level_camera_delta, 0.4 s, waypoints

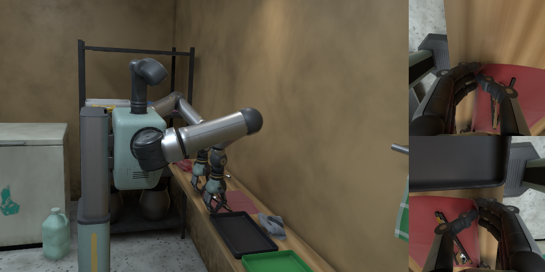R 86 668 1432, 0 100 0, -95 0 -31, 0, tips 0 -7 142, 23 8 145, 0 10 145, -23 8 145. L 22 669 1646, 1 100 0, 95 0 30, 0, tips 0 6 143, 23 -6 145, 0 -10 146, -23 -5 145. Base. Camera 691, 1 23 97, 100 -6 0

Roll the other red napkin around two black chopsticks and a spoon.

R498492499t500502499i500499500m500497499r500500499 L499492499500500500501t500495498i500501500m500505498r500501500 B500500500
